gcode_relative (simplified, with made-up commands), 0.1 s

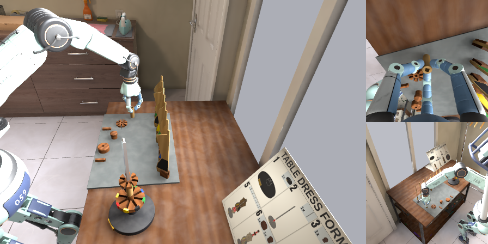R 382 443 66, 0 0 -100, 77 -64 0, 15, tips 0 -15 146, 13 7 146, -14 9 146. Base. Camera 554 -508 717, 8 79 -61, 100 -4 7

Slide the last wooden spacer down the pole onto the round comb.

G91 G1 X1.0 Y-9.4 Z17.7 A0.0 B0.0 C-0.5 S0.6
